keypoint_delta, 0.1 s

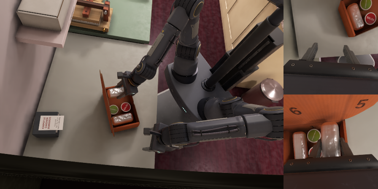R 24 929 427, -50 86 -11, -25 -2 97, 47. L 162 875 177, -34 94 8, 21 0 98, 70. Base. Camera 1027, 14 90 41, 99 -15 0

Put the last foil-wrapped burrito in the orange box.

R497525498501500502500500493 L500500500 B500500500
